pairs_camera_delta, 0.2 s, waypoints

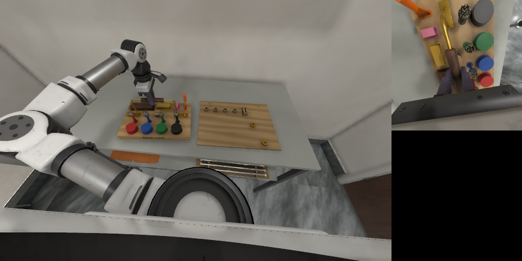R -212 -148 637, 0 56 83, 0 83 -56, 21. Base. Head 4 56. Camera 598, 0 -56 -83

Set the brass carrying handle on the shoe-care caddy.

position x=+0 y=+0 z=+1 grip=+15 | base forward=+0 left=+0 turn_left=+0.0
